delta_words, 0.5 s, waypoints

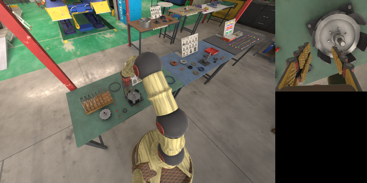R -94 794 555, 1 100 -1, 98 0 18, 50. Base. Camera 927, 0 81 59, 100 0 0

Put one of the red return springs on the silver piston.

R left 150 down 41 near 58 ccw 32 close 22 B500500500
